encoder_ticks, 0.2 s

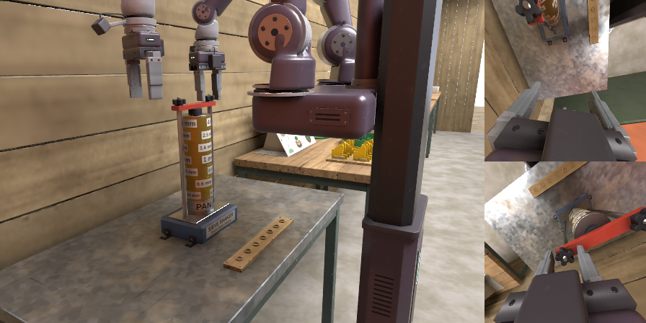R joints -28 12 25 100 0 44 -134, 382 -16 1145, -1 -1 -100, 30 95 -1, 46. L joints 13 -1 25 113 0 44 -124, 354 259 1169, -1 0 -100, -93 36 1, 94. Torso joints 854. Base. Camera -234 829 1210, 50 -83 -24, -86 -51 -2
1725,2183,2328,3183,2045,2552,522,46,2199,2037,2333,3332,2043,2545,639,94,854,0,0,2048

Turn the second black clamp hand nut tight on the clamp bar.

1725,2186,2328,3180,2045,2553,529,22,2200,2038,2333,3332,2043,2545,638,94,854,0,0,2048
